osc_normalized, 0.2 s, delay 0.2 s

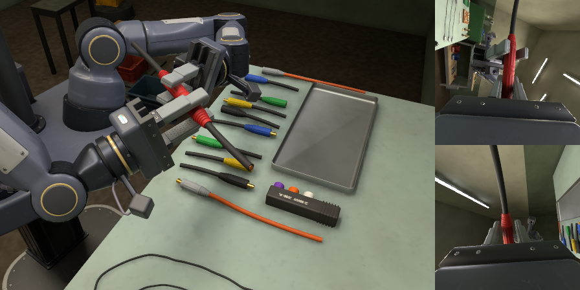R 503 17 314, 39 89 25, 2 26 -97, 33. L 441 18 320, 11 -97 23, 19 25 95, 21. Camera 776 -342 640, -42 62 -66, 82 57 1

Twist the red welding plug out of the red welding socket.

[0.000, 0.000, 0.000, 0.000, 0.000, 0.000, 0.46, -0.003, -0.003, 0.001, 0.008, -0.004, 0.000, 0.70]
